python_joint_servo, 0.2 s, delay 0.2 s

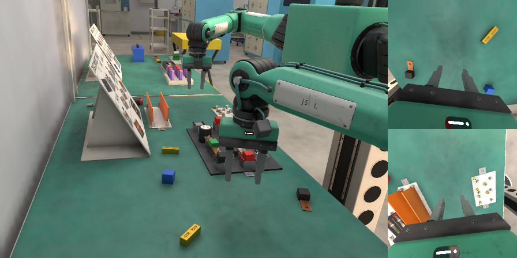R joints 118 85 -122 134 -91 86 -35, 382 -385 908, 0 0 -100, -99 11 0, 40. L joints 73 65 -75 128 84 -94 -49, 445 292 892, 0 0 -100, 94 -35 0, 50. Torso joints 571. Base. Camera 693 830 1229, -23 -90 -38, -97 23 4
right.servo_j([2.055, 1.486, -2.121, 2.341, -1.591, 1.496, -0.618])
right.gripper.move(0.040)
left.servo_j([1.268, 1.143, -1.312, 2.231, 1.461, -1.632, -0.856])
left.gripper.move(0.050)
torso.move(0.571)
base.move(0.000, 0.000, 0.000)

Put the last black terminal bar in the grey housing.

right.servo_j([2.059, 1.496, -2.119, 2.351, -1.594, 1.502, -0.618])
left.servo_j([1.269, 1.147, -1.311, 2.242, 1.459, -1.633, -0.851])
base.move(-0.009, -0.002, -0.001)
